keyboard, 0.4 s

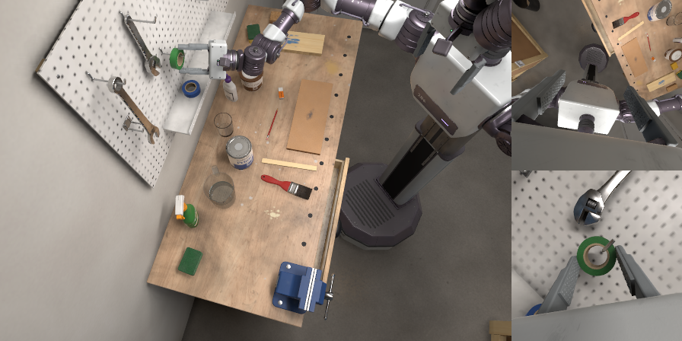R -284 822 715, -97 -23 -10, 15 -85 51, 60. L 341 611 474, 0 100 0, -50 0 87, 104. Camera 2277, -6 92 38, 100 7 0

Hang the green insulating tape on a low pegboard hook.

R> s1 z29
